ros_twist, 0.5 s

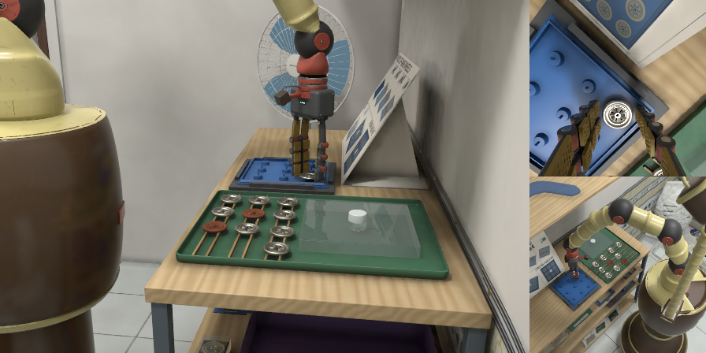R 589 162 43, 0 0 -100, 54 -84 0, 51. Camera 394 -990 388, 8 95 -30, 100 -8 0

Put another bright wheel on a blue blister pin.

twist: {linear: {x: -0.027, y: -0.089, z: 0.073}, angular: {x: 0.00, y: 0.00, z: 0.00}}
gripper: {position: 0.058}
